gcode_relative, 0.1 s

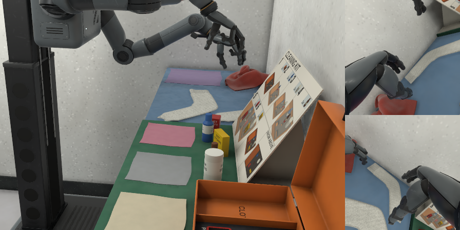R 606 28 1030, 0 0 -100, 100 0 0, 96, tips 17 -13 122, 29 106 123, 6 107 125, -13 40 67. L 652 216 928, 32 -16 -93, -84 42 -36, 55, tips 17 -10 124, 27 -82 125, 6 -82 125, -13 -40 67. Base. Camera 563 -1479 1336, -8 93 -36, 99 10 3

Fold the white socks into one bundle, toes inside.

T2 G91 G1 X2.1 Y0.3 Z-9.7 A-1.0 B-1.9 C-2.4 S47.4
T2 M100 (thumb) 0.0 9.9 1.0
T2 M100 (index) 0.0 -4.7 0.0
T2 M100 (middle) 0.0 -5.6 1.0
T2 M100 (ring) 0.0 1.0 2.9
